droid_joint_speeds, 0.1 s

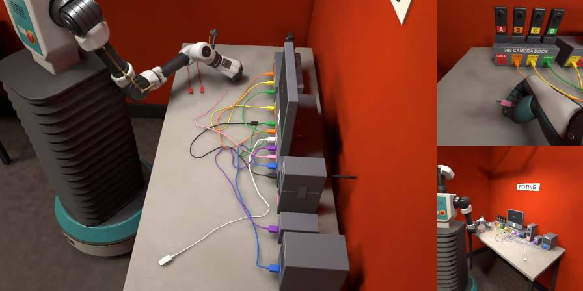R joints 15 6 80 -23 -54 88, 577 -334 14, 52 20 -83, 36 -93 0, 5, tips 16 33 124, 15 62 125, 7 43 74, -10 40 66, -21 39 60. Torso joints 366. Base. Camera -535 -1247 1089, 50 46 -73, 67 -74 0

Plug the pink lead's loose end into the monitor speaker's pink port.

[0.00, 0.00, 0.00, 0.00, 0.00, 0.00, 1.00, 0.003, 0.019, 0.004, 0.000, -0.010, 0.001, 0.000, 0.000, 0.000, 0.000, 0.000, 0.000, 0.000, 0.000, 0.000, 0.000, 0.000, 0.000, 0.00]
